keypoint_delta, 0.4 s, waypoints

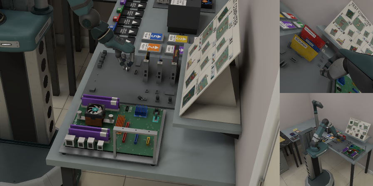R -28 940 1414, 10 99 -2, 97 -11 -21, 0, tips 15 39 124, 16 53 125, 7 45 64. Base. Camera 1040, 1 60 80, 100 -2 0

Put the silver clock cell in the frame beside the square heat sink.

R500500499495501502503500500t501508498i501493497m500500500 B605500500
